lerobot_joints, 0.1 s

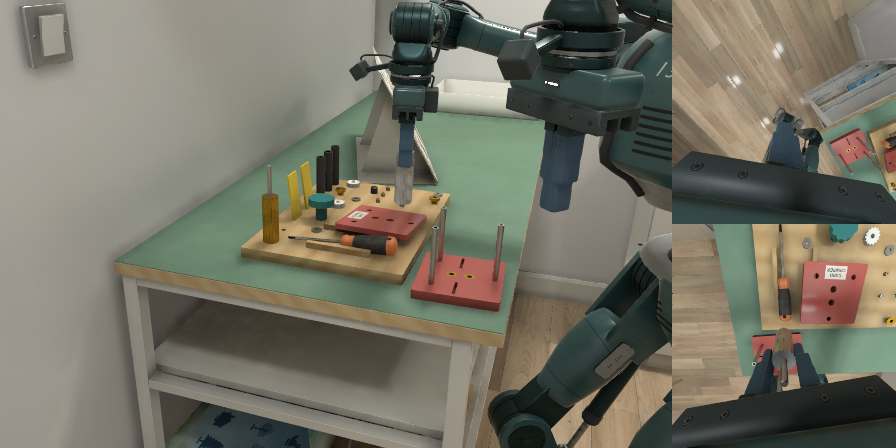R joints 104 43 -91 111 -78 95 84, 414 -157 1004, 0 -1 -100, -28 -96 0, 28. L joints 129 63 -103 107 -66 106 64, 390 306 1104, 0 0 -100, 32 -95 0, 0. Torso joints 352. Base. Camera 673 837 1310, -13 -91 -39, -99 14 1
{"right_j1.pos": 103.9, "right_j2.pos": 43.1, "right_j3.pos": -90.8, "right_j4.pos": 110.7, "right_j5.pos": -77.8, "right_j6.pos": 94.7, "right_j7.pos": 84.3, "right_grip.pos": 25, "left_j1.pos": 129.3, "left_j2.pos": 63.0, "left_j3.pos": -103.4, "left_j4.pos": 107.1, "left_j5.pos": -66.4, "left_j6.pos": 105.8, "left_j7.pos": 63.8, "left_grip.pos": 0, "t1.pos": 351.8, "forward.pos": 0.0, "left.pos": 0.0, "turn_left.pos": 0.0}

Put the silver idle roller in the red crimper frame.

{"right_j1.pos": 105.8, "right_j2.pos": 40.0, "right_j3.pos": -89.1, "right_j4.pos": 117.2, "right_j5.pos": -74.4, "right_j6.pos": 94.5, "right_j7.pos": 98.0, "right_grip.pos": 16, "left_j1.pos": 129.3, "left_j2.pos": 63.1, "left_j3.pos": -103.4, "left_j4.pos": 107.1, "left_j5.pos": -66.4, "left_j6.pos": 105.7, "left_j7.pos": 63.8, "left_grip.pos": 0, "t1.pos": 351.9, "forward.pos": -0.1, "left.pos": 0.0, "turn_left.pos": 0.0}
